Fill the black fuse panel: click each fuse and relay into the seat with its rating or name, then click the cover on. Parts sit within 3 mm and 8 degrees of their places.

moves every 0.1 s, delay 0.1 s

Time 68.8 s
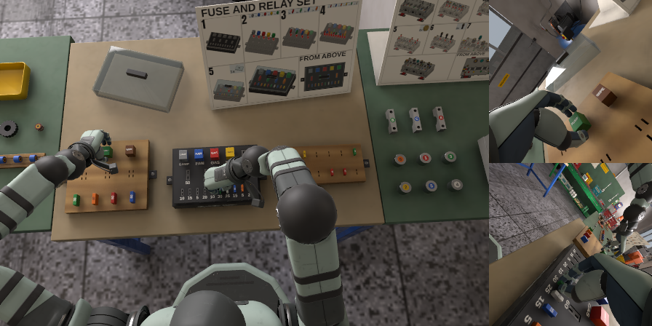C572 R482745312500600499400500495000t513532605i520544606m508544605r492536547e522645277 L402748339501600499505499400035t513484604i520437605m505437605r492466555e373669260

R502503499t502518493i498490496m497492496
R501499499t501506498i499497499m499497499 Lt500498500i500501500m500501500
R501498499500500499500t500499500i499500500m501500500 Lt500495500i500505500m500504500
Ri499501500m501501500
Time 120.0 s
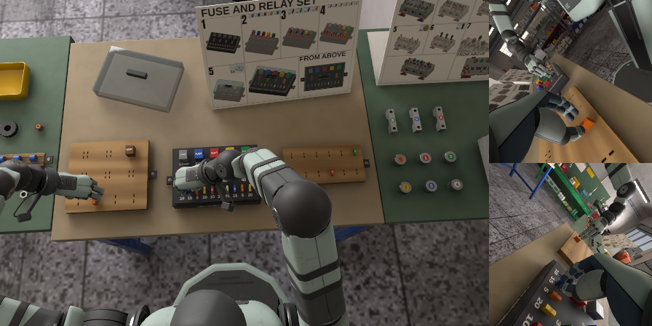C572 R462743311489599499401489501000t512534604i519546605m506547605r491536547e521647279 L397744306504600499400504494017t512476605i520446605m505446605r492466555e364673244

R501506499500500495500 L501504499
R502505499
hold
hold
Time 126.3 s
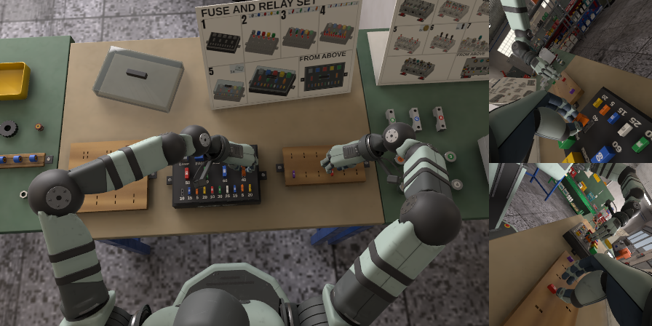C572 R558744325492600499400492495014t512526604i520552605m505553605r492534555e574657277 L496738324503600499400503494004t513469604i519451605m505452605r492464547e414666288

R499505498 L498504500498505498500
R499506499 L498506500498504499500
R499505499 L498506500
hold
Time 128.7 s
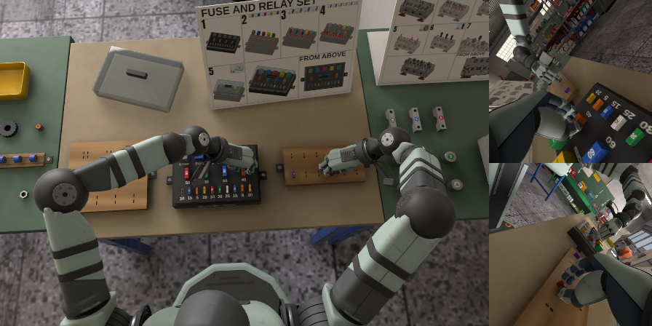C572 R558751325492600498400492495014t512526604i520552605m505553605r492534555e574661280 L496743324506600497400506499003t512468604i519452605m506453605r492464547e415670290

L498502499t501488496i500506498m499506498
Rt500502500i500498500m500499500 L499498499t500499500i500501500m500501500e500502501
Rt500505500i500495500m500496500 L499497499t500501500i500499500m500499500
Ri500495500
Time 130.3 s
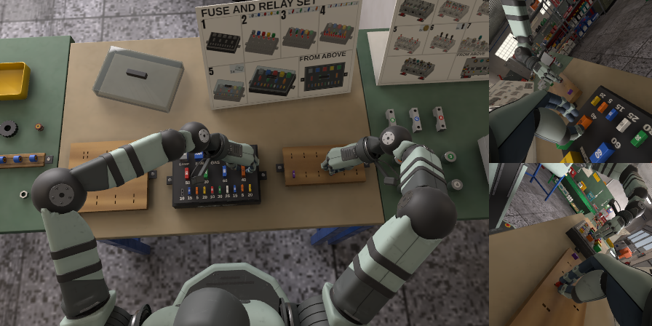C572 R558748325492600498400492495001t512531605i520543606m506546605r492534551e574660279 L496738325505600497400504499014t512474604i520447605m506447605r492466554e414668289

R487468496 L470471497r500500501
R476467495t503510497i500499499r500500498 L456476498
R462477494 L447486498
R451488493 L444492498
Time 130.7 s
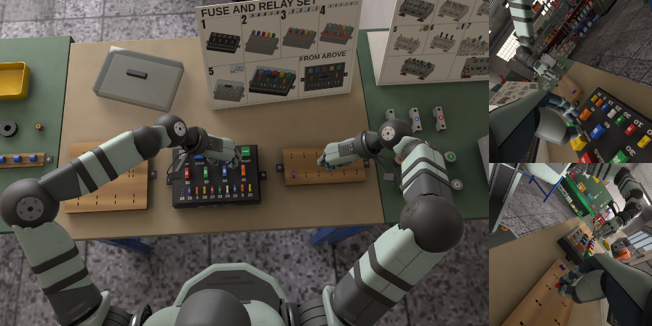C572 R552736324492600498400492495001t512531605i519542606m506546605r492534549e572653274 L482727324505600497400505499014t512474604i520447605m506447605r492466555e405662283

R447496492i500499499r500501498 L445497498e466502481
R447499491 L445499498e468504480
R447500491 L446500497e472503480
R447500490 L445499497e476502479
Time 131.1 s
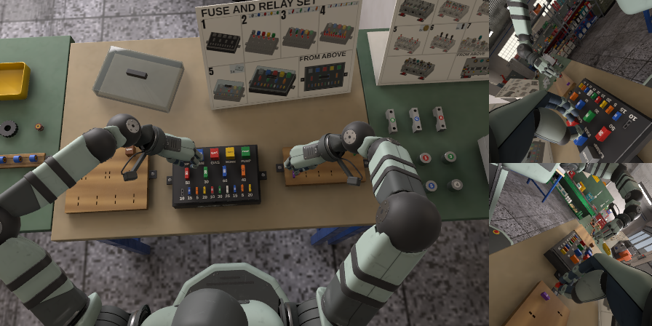C572 R530734321492600498400492495001t512531605i520542606m506546605r492535547e561646273 L459726323505600497400505499014t512474604i520447605m506447605r492466555e390662274

R447500491i499499499r500501500 L445498497e479501479
R447500491 L445499498e482501481
R447500491 L445499498e486500483
R448500491 L446499498e489499485
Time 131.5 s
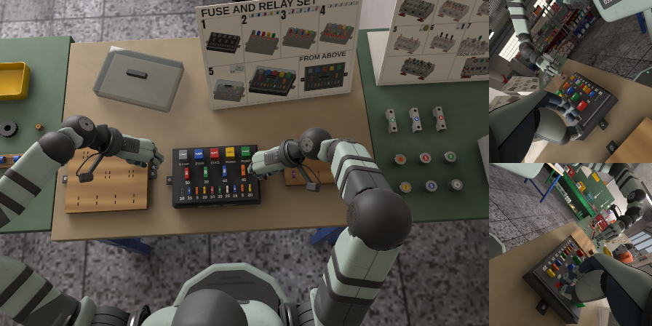C572 R507734318492600498400492495001t512531605i519543606m506546605r492536547e549642274 L435726322506600497400505499014t512474604i520447605m506447605r492466555e380663264

R448500491 L447499498501500501500e492499487
R448499492 L448499497
R448500492 L454499497
R448500491 L465498498
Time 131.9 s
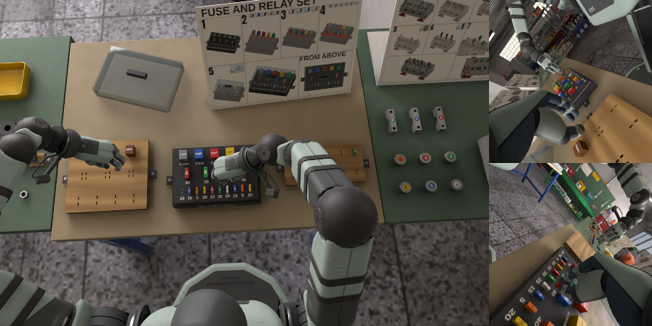C572 R484734315493600498400492495001t512531605i519543606m506546605r492536547e536642275 L412726321505600498400505499014t512474604i520447605m506447605r492466555e376662257

R450501491 L482498499
R452503492 L495499499
R461508493
R471514495t504511497i500499499
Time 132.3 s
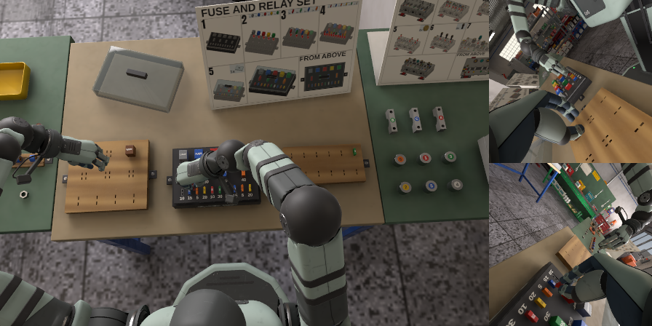C572 R463735312493600498400492495001t512531605i519543606m506546605r492536547e524643275 L405726321505600497400505499014t512474604i520447605m506447605r492466555e376661256

R483516496
R493514498
R499508499
hold
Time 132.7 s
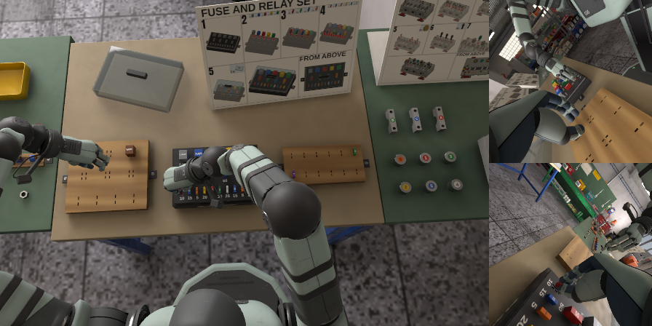C572 R456741311492600498400492495001t512531605i520543606m506546605r492536547e517647278 L405726321505600497400505499014t512474604i520447605m506447605r492466555e376661256

hold
hold
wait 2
R503499499 L502499499
R504499499 L503499499
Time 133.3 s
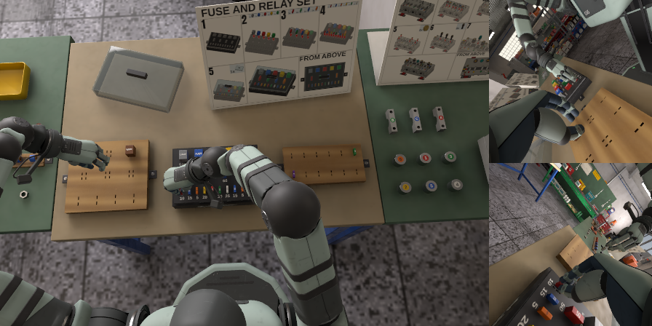C572 R456742311492600498400492495001t512531605i520543606m506546605r492536547e517648278 L405726321505600497400505499014t512474604i520447605m506447605r492466555e376661256

hold
hold
hold
R500499499500506500500
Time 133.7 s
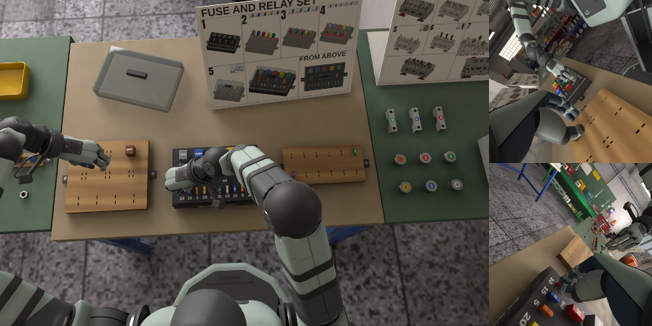C572 R457742311492600498400492495001t513531605i520543606m506546605r492536547e517648278 L406726321505600497400505499014t512474604i520447605m506447605r492466555e376661256

R500499499500510499500t503515494i499496498m499495498
R501501499500508499500t504519492i499494497m499493497
R501503499500503499500i499494496m499493496e503502503
R501505499500501497500t504521492i498491497m499491496e504504506
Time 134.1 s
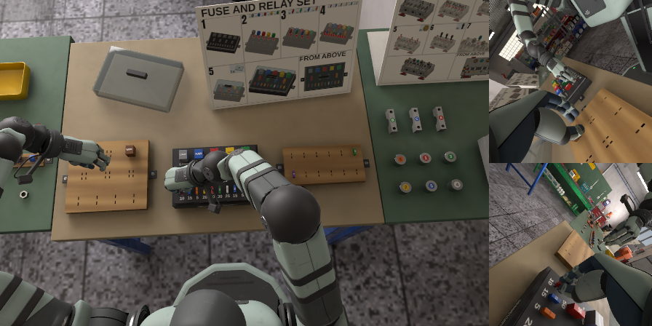C572 R457742311493600499400493505000t512532605i520543606m505546605r492536547e517646276 L406726321505600497400505499014t512474604i520447605m506447605r492466555e376661256

R502505499500500496500e501503504
R502504499500500497500
Rt503519492i497488495
hold
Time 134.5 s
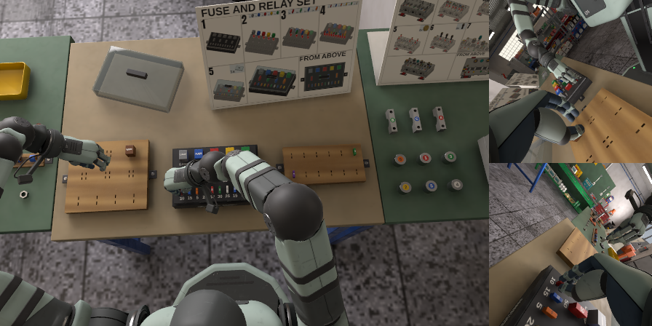C572 R457743311497600499400497505000t513533605i521545606m505546605r492536547e518647277 L406726321505600497400505499014t512474604i520447605m506447605r492466555e376661256

L501500500
R503503499500500499500t504522490m499490495
R503505498500500498500t504524489i495487495m499489495
R503507498500500496500t504525488
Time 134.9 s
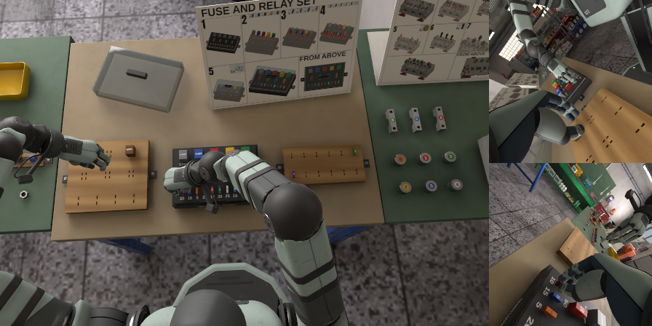C572 R457743311497600499400497505000t513533605i523544606m504546605r492536547e517647277 L406726321505600497400505499014t512474604i520447605m506447605r492466555e376661257

R503508498i493487494
R503510497t502524488i492486494e501506507
Rt501522489i492483492m501494497
Rt500518491i498478490
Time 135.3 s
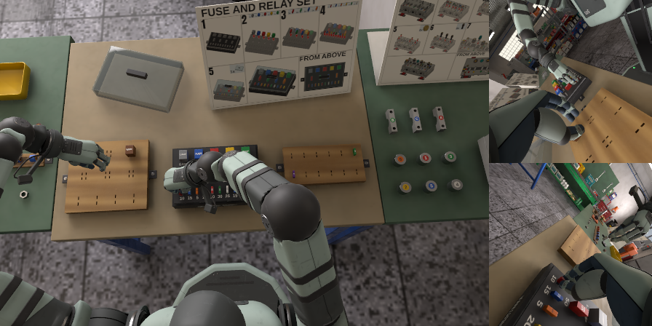C572 R457744311500600499400500506000t515538603i515549607m503543604r492536547e517647277 L406726321505600497400505499014t512474604i520447605m506447605r492466555e376661257

hold
R502506496499499499500t499516492i495481492
Rt498517492m501498499
R503506495
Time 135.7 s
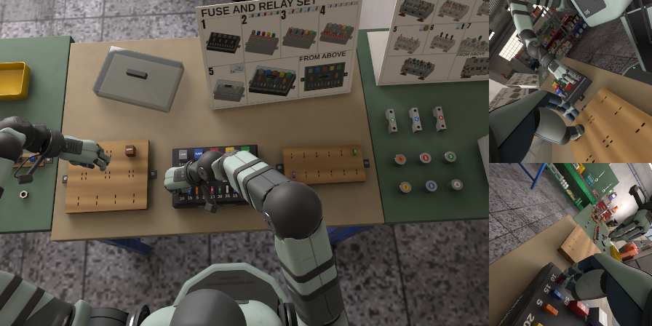C572 R457744312500600499400500506000t516538603i523548607m504539602r492536547e517647278 L406726321505600497400505499014t512474604i520447605m506447605r492466555e376661257

Ri492481492m501500500
R502503497
R501500498500500500500t497513494i493485494
R500500498t499504498i497495499
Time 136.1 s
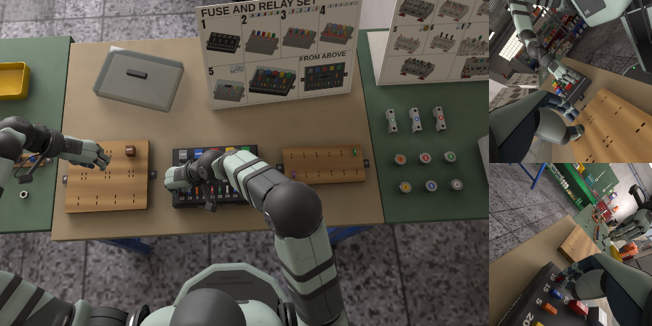C572 R457744312500600499400500506000t517538603i525548607m505539603r492536547e518647278 L406726322505600497400505499014t512474604i520447605m506447605r492466555e376661257

Rt500500499i499500500
Rt500499500i501500500m500501500
Ri500501500
Rt499500500i501504500m500502500
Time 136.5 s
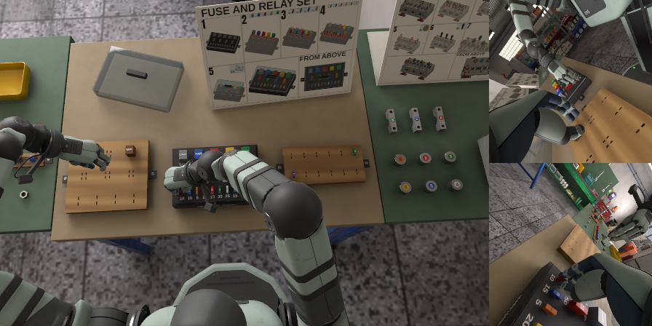C572 R457744312500600499400500506000t517535603i524549607m505539602r492536547e517647278 L406726321505600497400505499014t512474604i520447605m506447605r492466555e376661256

Rt499498499i500504499m500505500
R502500499t498495500i499508498m500510501r500499502
Rt497492501i498505497m500512503r500499504
Rt497494502i496502498m500508503r500499504
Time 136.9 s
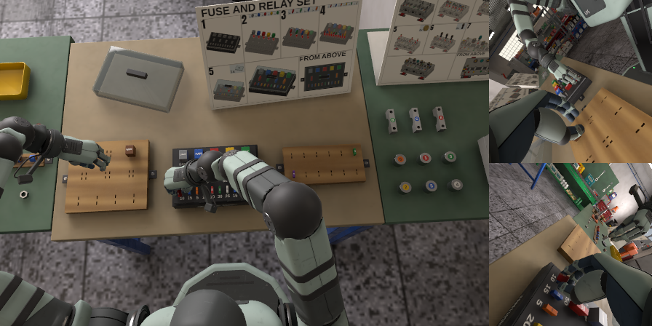C572 R457744312500600499400500506005t516532603i524554606m505546603r492535548e517647278 L406726321505600497400505499014t512474604i520447605m506447605r492466555e376661257

Rt498497501i497497500m500503502r500499505
R501496498500497502500t498498501r500499504
R502493497501494505500i499496500m500499500r500499504
R502491497500493506500
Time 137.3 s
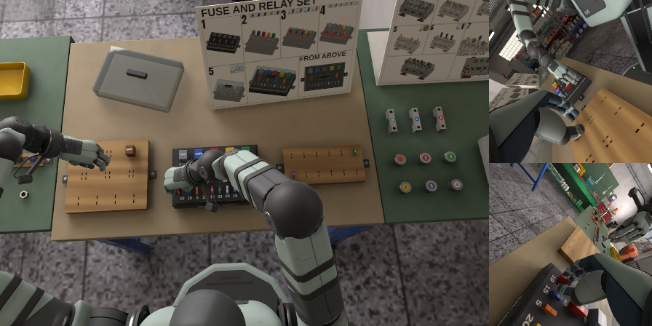C572 R457743312498600499400498503011t513529604i520552606m505551605r492534554e518647278 L406726321505600497400505499014t512474604i520447605m506447605r492466555e376661257

R502492497500493505500
R501495498500496503500
hold
hold
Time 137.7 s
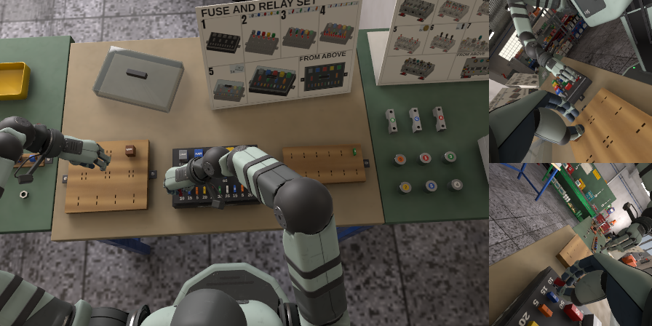C572 R457741311492600499400492495010t513528605i520551605m505550605r492534555e522648280 L406726321505600497400505499014t512474604i520447605m506447605r492466555e376661257

Rt500502500i500499500m500499500
Rt500505500i500496500m500496500
Rt500505500i500496500m500496500
Rt500505500i500495500m500495500
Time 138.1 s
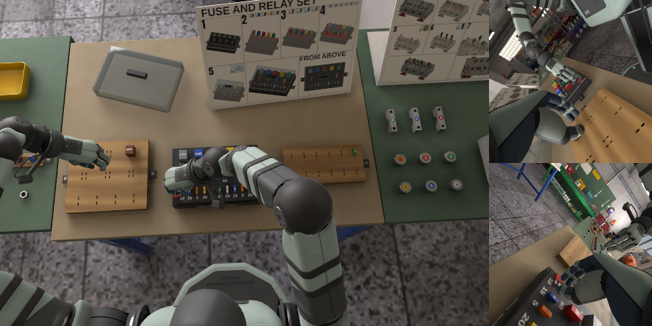C572 R457741311492600499400492495006t513530605i520549605m505548605r492534555e522648280 L406726321505600497400505499014t512474604i520447605m506447605r492466555e376661257

Rt500505500i500495500m500495500
Rt500505500i500495500m500495500
Rt500504498i500498499m500498499
R501502499t501512496i498494498m500495498r500500498
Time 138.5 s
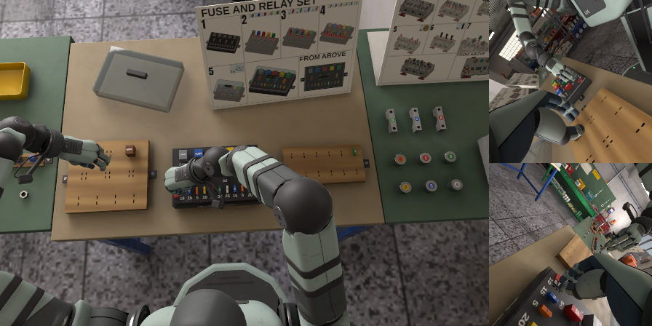C572 R457741311492600499400492496000t513535605i520544606m505543605r492534555e522648280 L406726321505600497400505499014t512474604i520447605m506447605r492466555e376661257

R501504499t501514495i498494498m499494497
R502505499t500505499i499497500m500498500r500500497
R502506499m500498499
R502506499t500503499i500497499r500500498
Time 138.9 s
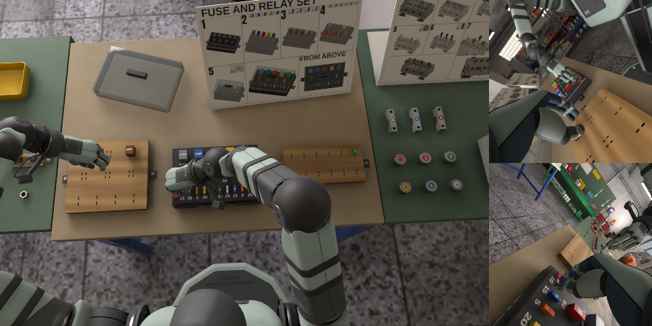C572 R457743311492600499400492496000t513537604i520544606m505543605r492534553e521648280 L406726321505600497400505499014t512474604i520447605m506447605r492466555e376661257

R502505499t500503499m500498499r500501499
R503504499t500503499i500498499r500501500
R502504498t500503499r500500501
R502504499t501507498i499498499m500497499r500500502
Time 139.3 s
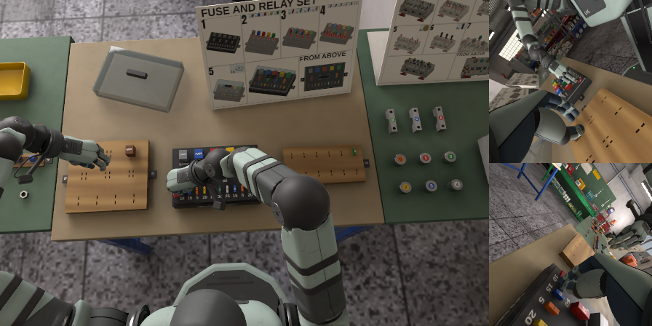C572 R457745311492600499400492495000t512536605i520541605m505543605r492534552e521649281 L406726321505600497400505499014t512474604i520447605m506447605r492466555e376661257

R502504499t501511496i499496498m499494497r500500501
Rr500500499
Rt501508497i499497499m499496498
Rt501509496m500496498r500500498
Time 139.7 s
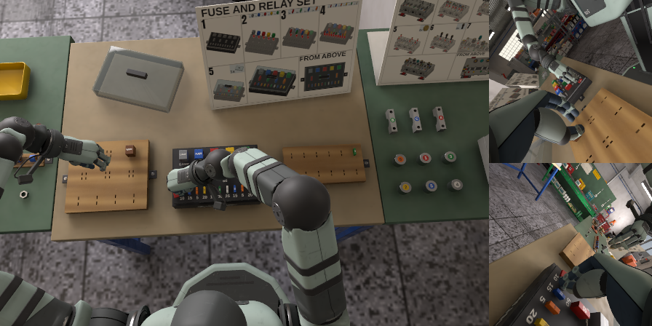C572 R458745311492600499400492495000t512537604i520540605m505542605r492534553e521650282 L406726321505600497400505499014t512474604i520447605m506447605r492466555e376661257

Rt501510496
Rt501512495i499496498m499495497r500501499
Rt501513494i499495498m499494497r500501499
Rt501514493i499494497r500501498
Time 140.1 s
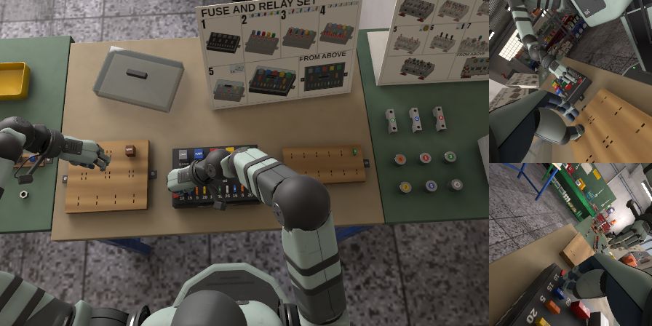C572 R458745311492600499400492496000t512538604i520541605m504542605r492535551e521650282 L406726321505600497400505499014t512474604i520447605m506447605r492466555e376661257

Rt501516492i499494497m500493496
Ri498495497
Rt502516492i497495497m500493496r500500499 Lt500501501i500498501
Rt503518491i497495497m501492496r500500499 Lt500507502i500491503m499504497
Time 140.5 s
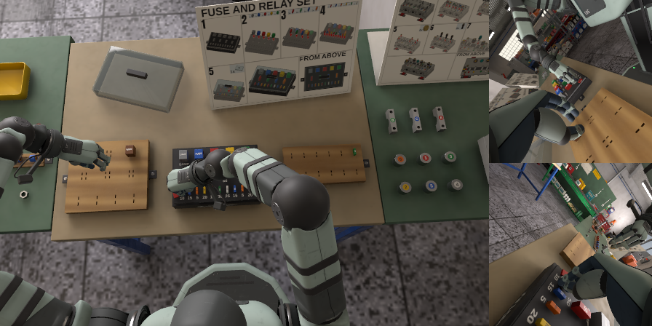C572 R458745311492600499400492495000t512541602i520538604m502539603r492535549e521650282 L406726321505600497400505499014t512474604i520447605m506447605r492466555e376661257

Rr499501498 Lt500519502i498479502m498514484
Ri497494497 Lt500529500i495471499m499515470
Rt500510497i497497499m499497499 Lt500530497i495473496m501512467
Rt499505499i498498499m499499500r500499501 Li495483497m501503474
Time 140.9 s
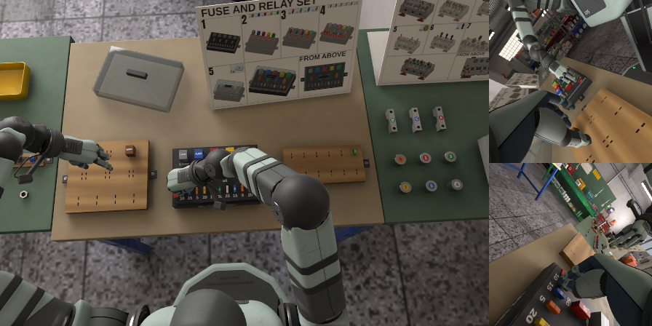C572 R458745311492600499400492495000t515541602i521539605m506539603r491536547e521650282 L406726321505600497400505499040t512496606i517423607m505462582r492466555e376661257

Rt499509496i498496499m498497499 Li497492498m500500487
Rt498499499i500499500m499501501r501499503 Lm500500494
Rt498498499i501501500m500502501r500499503 Lm500500498
Rt499504497i500498500m500499500r500500502
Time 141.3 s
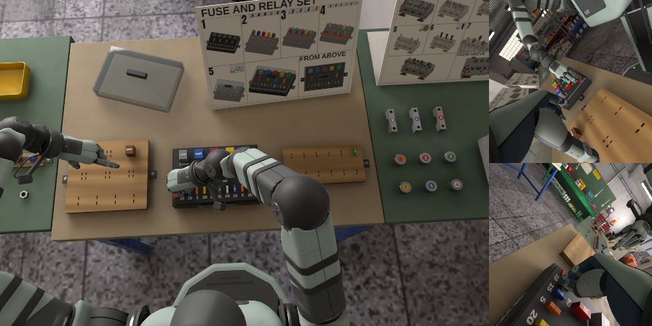C572 R457745311492600499400492495000t513542602i520540605m504539604r492535549e521650282 L406726321505600497400505499060t512510603i513411604m505464563r492466555e376661257

R502499499t499506496i500498499m499498499r500501498 Lt501492501i500503501
R502495499t497498500i501502501m500501501r500501498 Lt501489497i500507501
R501488499m500502501 L504499498t500486492i499510499
R500483499 L509499496t500488488i500510494
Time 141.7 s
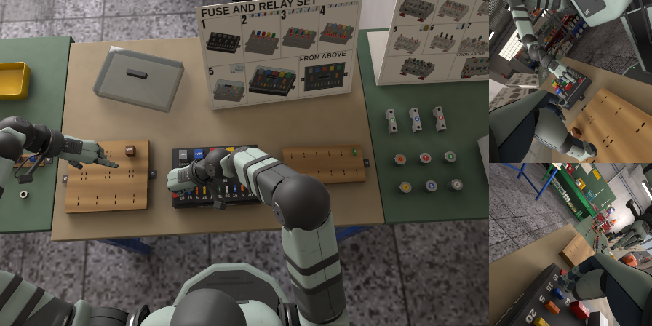C572 R458744311492600499400492496000t513541602i521540605m504539604r491536549e521649281 L406726322505600497400505499049t513502603i513416605m505464563r492466555e376661257

R501478498500501500500t497497500i501503501m499503502r500499501 L516499495500502500500t500489489i500510489
R502472499500503500500t497491501i501507502m499508502r500499503 L522499493500506500500t500490493i500509488
R507469501500507500500t497484501i501512502m500513502r500498506 L527499493500511500500t501489497i501509492
R514469504500513499500t497483501i502514502m500515502 L528500493501515501500t501494499i501509496
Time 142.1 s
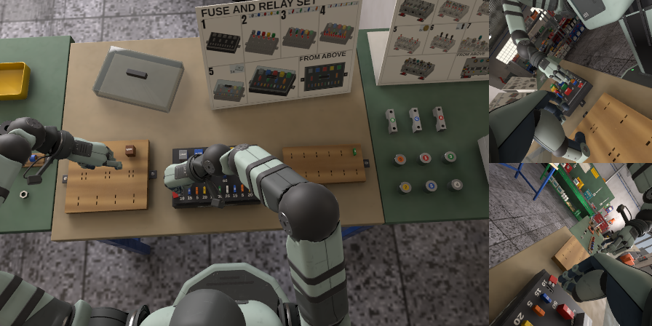C572 R458734311492600499400492499000t512538602i523545606m503543605r491535550e524645277 L413726320505600497400505504028t513488591i513430593m505464563r492466555e376661257

R523474507499518499500t499488501i501509500r500499504 L528500492501517501500t501496500i501508499
R531483509499520499500t501495501i500506499m501504500r500500502 L528500492501518500500t500499500
R536491511499519498500i499504499 L527500493500518500500i500503500
R537495512499519498500 L527501493501518500500
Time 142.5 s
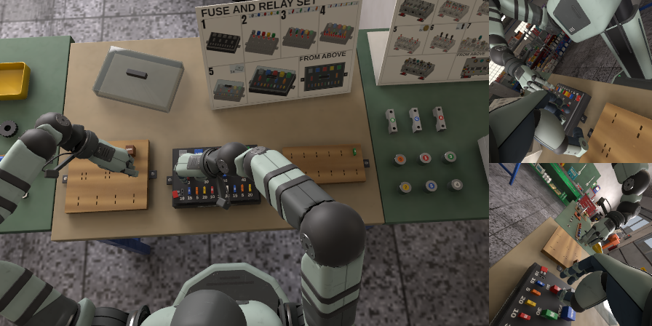C572 R468725315494600500403494524018t510523603i522553608m504555606r491533555e530637268 L424726317503600497405504529019t514482591i514439591m505464563r492466555e382658262

R537496512500519498500t501501501i499501499 L527500493501518500500t500502500
R537495512500519498500 L527500492501519501500t500499499i501504499m500500498r500500499
R537495511500519498500i499499499 L528500492501519501500t500499500i500500501m500500499r499500500
R538495512500519499500t501501500 L528500492501518500500i500501500r499500500
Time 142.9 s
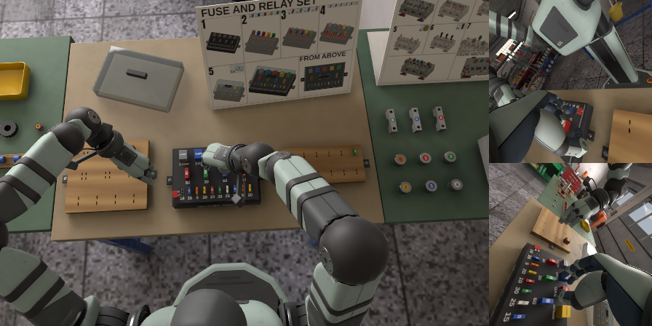C572 R483723320496600500413497550018t511524604i521554606m504554606r491534556e536634262 L435726314501600497416503554018t514483590i514441591m505464562r492466555e391654268

R538496512499519499500t501501500i499499499m501499499 L527500492500518500500i499498501m500500501r500500501
R537495512499519498500 L526500493501518501500i500499500
R533495511500518498500 L527501493501518501500
R527496508500514499500 L527501492501518500500
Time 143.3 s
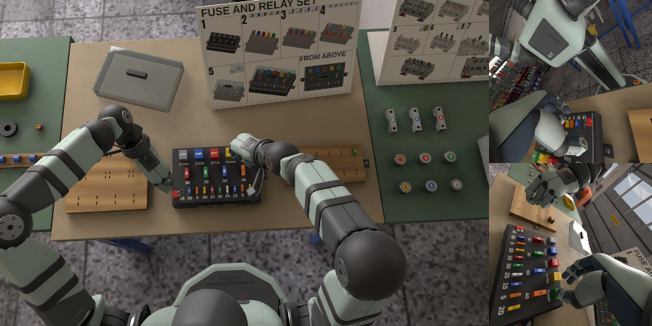C572 R499721325498600499430499572016t512525604i520553605m505553605r491534556e540632257 L446727312500600498433501574017t514482590i514440592m505464562r492466556e401652273

R517498504500509499500 L525505493501516500500
R508499502 L523510494501514500500
L517514495500509500500
L509515497500504500500
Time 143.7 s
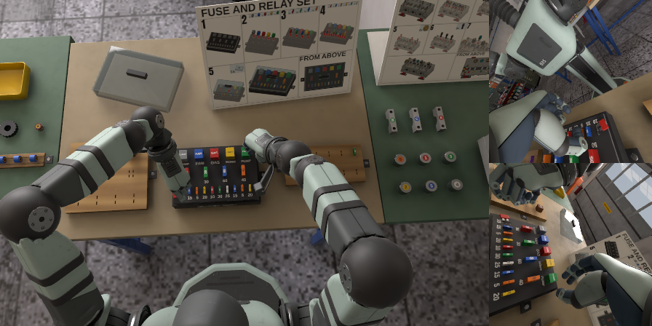C572 R505721327499600499439500579016t512525604i520553605m505553605r491534556e541631255 L457730310499600499451500587017t514482590i514440592m505464562r492466556e412651277

L503512498e501509508
hold
R499499498
hold
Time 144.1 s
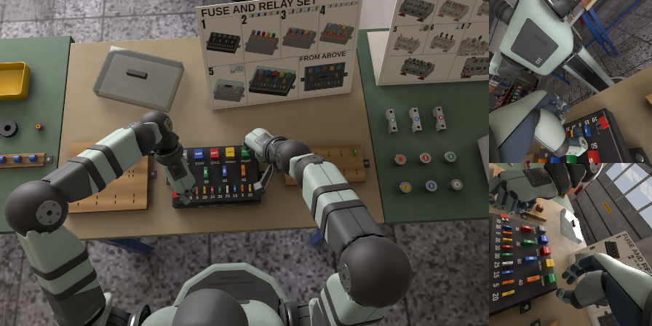C572 R505721328500600499439500579016t512525604i520553605m505553605r491534556e541631255 L458734309499600499453501588017t514482590i514440592m505464562r492466556e414653280

hold
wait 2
R499500499 L499500499
hold
hold
